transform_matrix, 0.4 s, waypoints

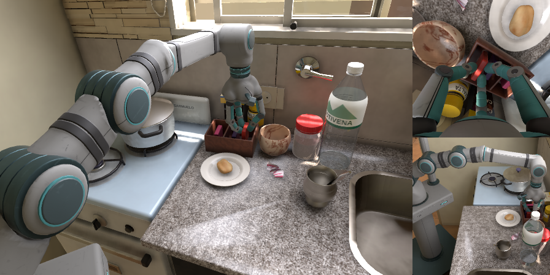R 646 438 90, 3 -3 -100, -74 67 -4, 17, tips 0 -21 179, 15 9 178, -15 9 178. Camera 267 -251 608, 27 77 -58, 92 -39 -9
matrix: -0.670 -0.742 0.031 0.646 -0.743 0.669 -0.032 0.438 0.003 -0.045 -0.999 0.090; gripper: 0.017; thumb: 0.000 -0.021 0.179; index: 0.015 0.009 0.178; middle: -0.015 0.009 0.178

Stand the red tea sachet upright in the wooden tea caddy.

matrix: -0.669 -0.743 0.038 0.646 -0.744 0.668 -0.029 0.438 -0.003 -0.048 -0.999 0.078; gripper: 0.003; thumb: 0.000 -0.016 0.177; index: 0.013 0.006 0.177; middle: -0.014 0.007 0.177
